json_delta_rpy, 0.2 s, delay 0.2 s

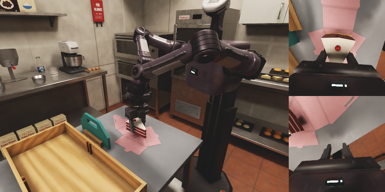R 418 -130 69, -1 0 -100, -18 -98 0, 38. L 527 14 64, 0 0 -100, -99 -15 0, 56. Base. Camera 800 640 540, -41 -82 -41, -89 45 -1

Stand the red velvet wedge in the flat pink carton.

{"right": {"position": {"x": 0.0, "y": 0.3, "z": 0.0}}, "left": {"position": {"x": 0.1, "y": -0.4, "z": -6.6}, "rotation": {"roll": 0.1, "pitch": 0.0, "yaw": -0.2}, "grip": 0.49}}
